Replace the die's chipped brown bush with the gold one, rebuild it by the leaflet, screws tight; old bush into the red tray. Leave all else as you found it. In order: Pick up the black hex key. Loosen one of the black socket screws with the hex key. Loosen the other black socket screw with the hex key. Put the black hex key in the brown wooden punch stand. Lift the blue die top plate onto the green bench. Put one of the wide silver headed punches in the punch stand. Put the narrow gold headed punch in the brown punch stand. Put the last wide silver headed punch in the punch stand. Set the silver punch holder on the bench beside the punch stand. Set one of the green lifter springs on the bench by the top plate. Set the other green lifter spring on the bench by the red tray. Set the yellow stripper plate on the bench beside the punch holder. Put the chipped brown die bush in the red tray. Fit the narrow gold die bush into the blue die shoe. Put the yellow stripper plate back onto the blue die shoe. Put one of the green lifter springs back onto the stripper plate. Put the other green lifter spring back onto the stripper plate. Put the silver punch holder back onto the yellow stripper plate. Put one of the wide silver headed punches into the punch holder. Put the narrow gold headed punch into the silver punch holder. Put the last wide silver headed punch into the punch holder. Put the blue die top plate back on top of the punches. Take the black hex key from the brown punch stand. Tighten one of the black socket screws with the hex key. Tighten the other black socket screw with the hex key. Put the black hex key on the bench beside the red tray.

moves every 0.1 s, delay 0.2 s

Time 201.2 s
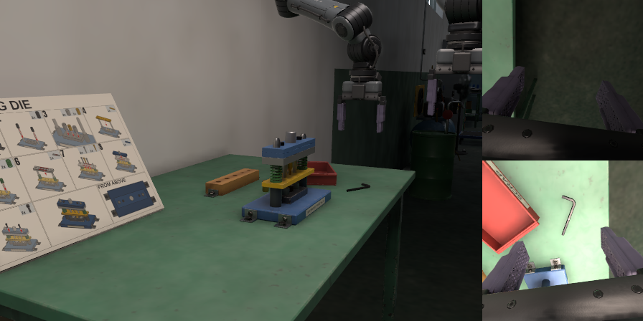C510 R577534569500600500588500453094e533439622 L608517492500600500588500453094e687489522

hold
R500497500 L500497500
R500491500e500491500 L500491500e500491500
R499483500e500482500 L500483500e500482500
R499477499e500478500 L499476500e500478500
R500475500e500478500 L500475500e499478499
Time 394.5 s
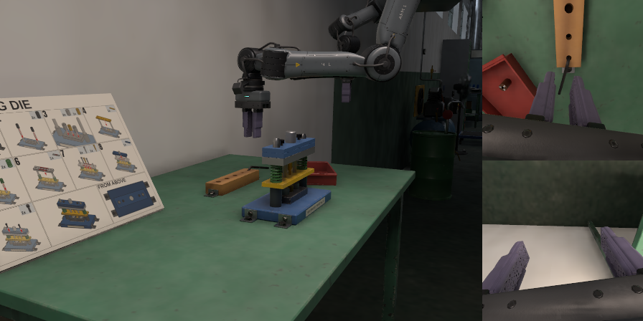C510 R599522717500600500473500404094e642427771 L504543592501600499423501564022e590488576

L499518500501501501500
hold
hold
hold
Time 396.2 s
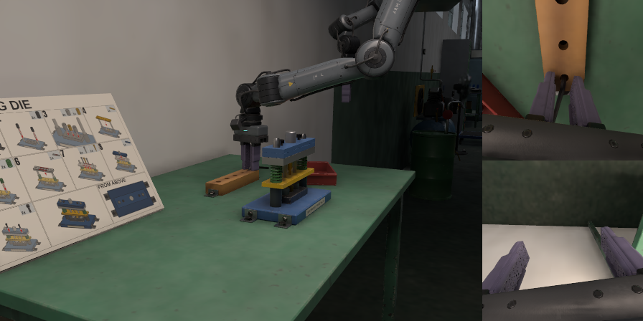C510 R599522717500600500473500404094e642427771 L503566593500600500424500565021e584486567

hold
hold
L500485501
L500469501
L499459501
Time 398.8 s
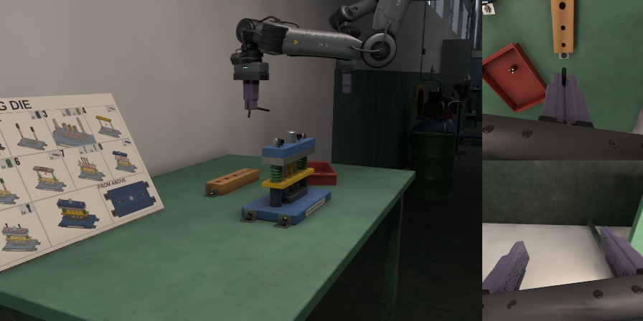C510 R599513717500600500473500404094e642418771 L503521593500600500424500565005e589478584

B494507506
B485516516
L501500497 B474526526
B466534534
B461539539
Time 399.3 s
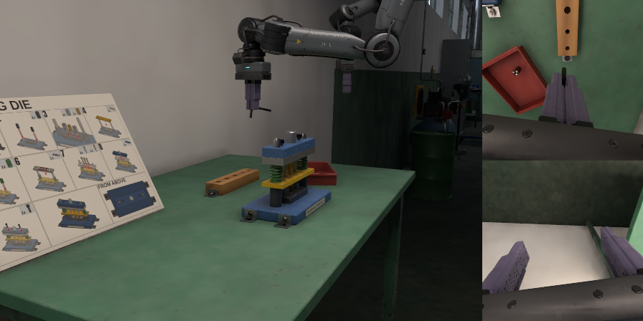C510 R599513713500600500475500403094e641418767 L505521587500600500422500563005e592478579

B458541542
B458541542
B461538539
B468532533
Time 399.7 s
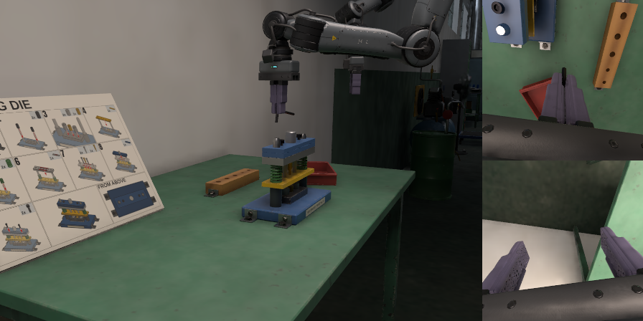C510 R602513688500600500487500401094e636418747 L523521552500600500416500554005e609478554

B476524524
B486514514
hold
hold
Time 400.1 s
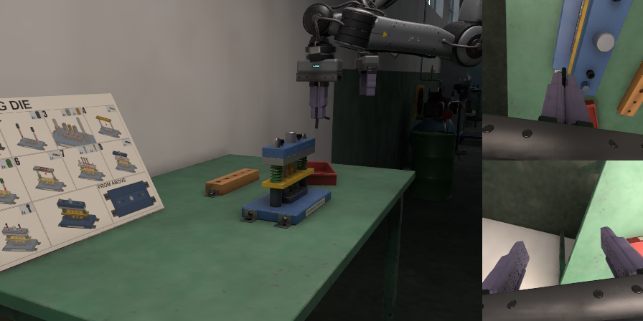C510 R607514665500600500497500400094e635418728 L542521522500600500411500545005e628478534

hold
hold
hold
hold
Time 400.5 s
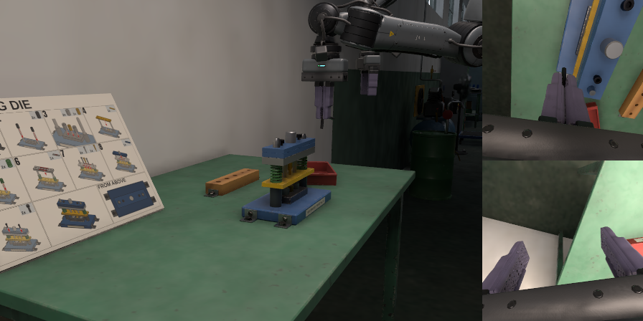C510 R607513665500600500498500400094e635418727 L544521521500600500410500544005e629478532

L499497501501508499500
L497495503502517499500
L492495506503527498500
L490495508503536497500
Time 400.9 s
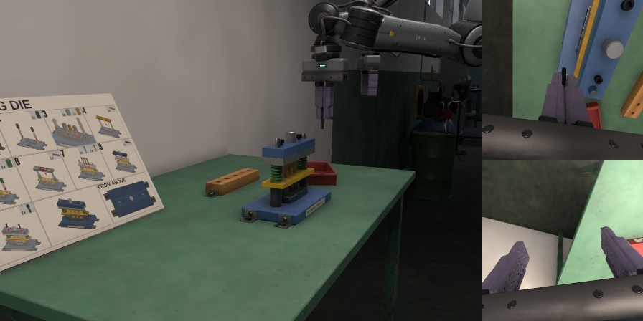C510 R607513664500600500498500400094e635418727 L544521521501600500412500548005e628478533

L488496508503539496500
L488497509502540496500
L488498509502540496500
L489499508501540495500
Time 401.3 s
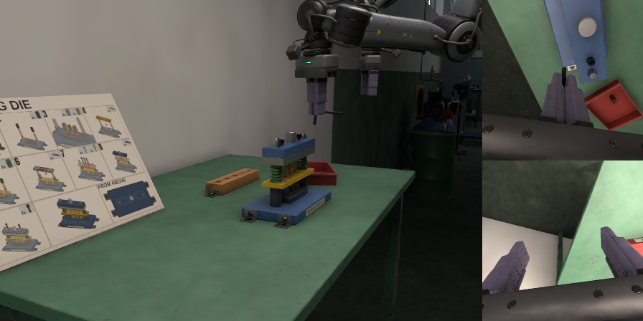C510 R607513664500600500498500400094e635418727 L540519524506600503446500584005e620474536

L489499507500538495500
L489499506500535496500
L492499505500526497500
L495500503500515498500
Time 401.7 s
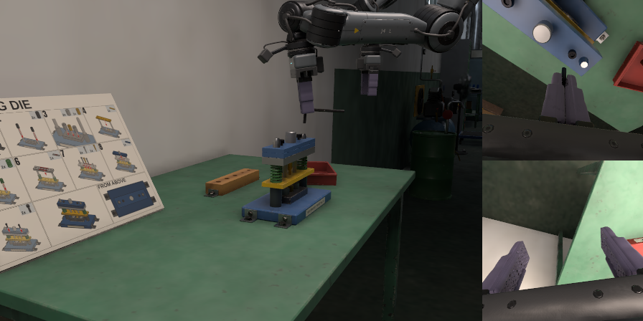C510 R607513664500600500498500400094e635418727 L535518527514599499504501600005e609468535

L498500501500507499500
hold
hold
hold
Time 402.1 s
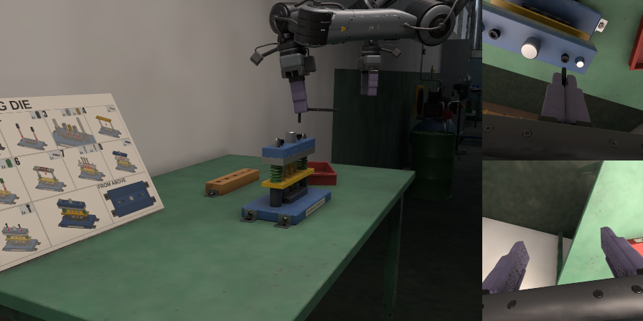C510 R607513664500600500498500400094e635418727 L532518529517598494532500595005e605465534

hold
hold
L499500501
hold
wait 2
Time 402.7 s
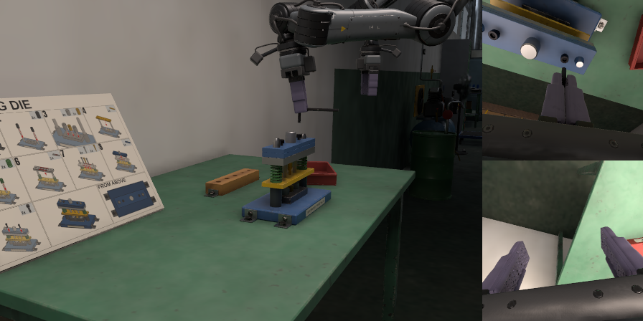C510 R607513664500600500498500400094e635418727 L532518529516598494532500595005e605465534

L501508500500498500500
L501515500500496501500
L501516499500496500500
L501512500
L500506500
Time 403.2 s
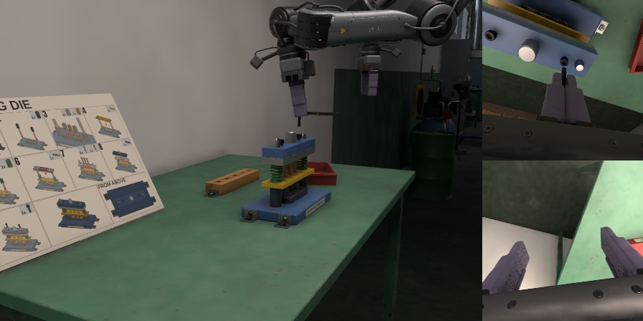C510 R607513664500600500498500400094e635418727 L532521529516599495529500596005e605466532

hold
hold
hold
L500500501
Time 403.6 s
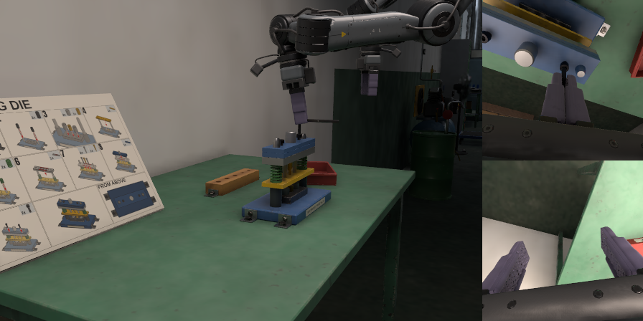C510 R607513664500600500498500400094e635418727 L532525529517598495527500596005e605466529

hold
L500499501
hold
hold
hold
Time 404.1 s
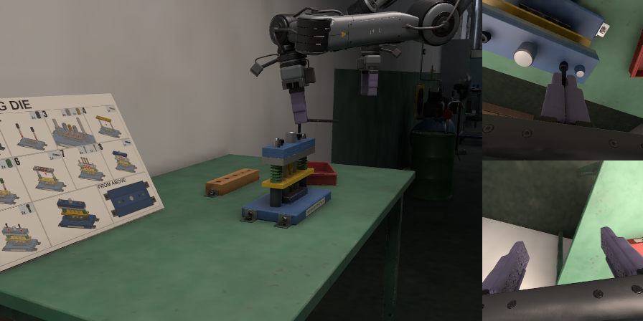C510 R607513664500600500498500400094e635418727 L532524529516599495527500596005e605466530

L500501500
L500502499
L500502499
L500503500
L500504501
L500504500
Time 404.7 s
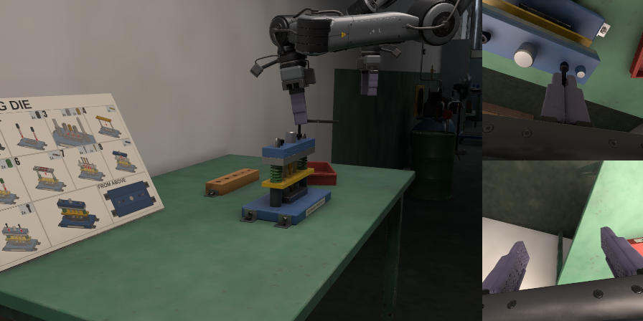C510 R607513664500600500498500400094e635418727 L532525529517598495527500596005e605466529

hold
hold
L500501500500500501510
hold
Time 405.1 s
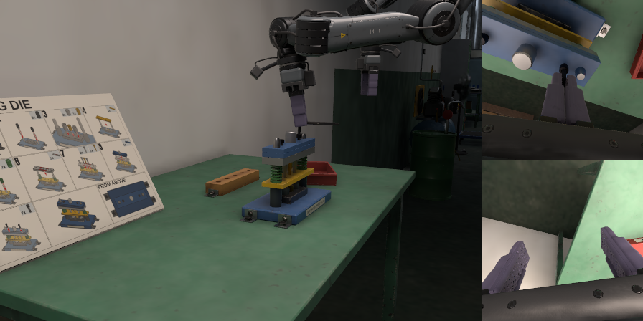C510 R607513664500600500498500400094e635418727 L532526529517598495527500596005e605466528

hold
hold
L500501500
hold
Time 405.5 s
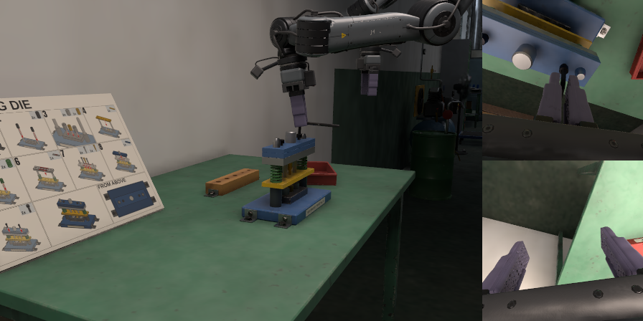C510 R607513664500600500498500400094e635418727 L532526529516599495527500596015e605466528

hold
hold
L491501502503499509500
L483502505505500516485
L481502507503500512500
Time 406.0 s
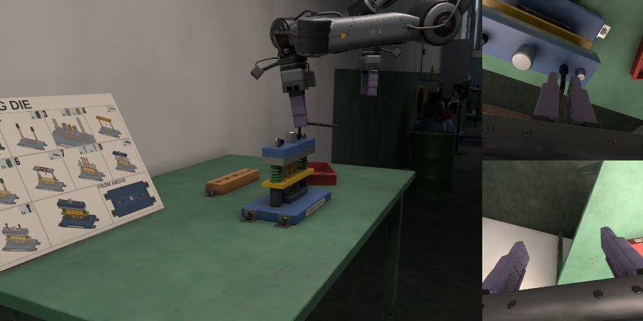C510 R607513664500600500498500400094e635418727 L532527529514599496527500596015e605466528

L481501511
L492499515501497501500
L508500516501495500500
L523502513500493500500
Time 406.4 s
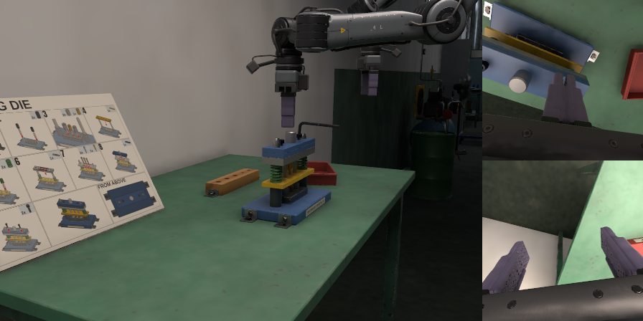C510 R607513664500600500498500400094e635418727 L524527533500600499526501597000e606467523

L529501505500491500500
L530500492500490500500
L525500480500491500500
L513500472500491500500
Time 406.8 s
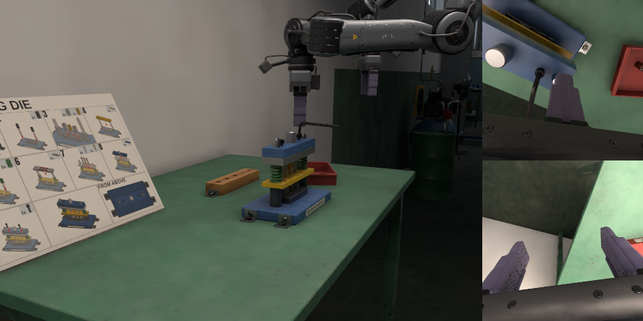C510 R607513664500600500498500400094e635418727 L534527537500600500514500599000e614472529

L500500469500491500500
L486500472499490499500
L476500479499491499500
L470499493500491500500
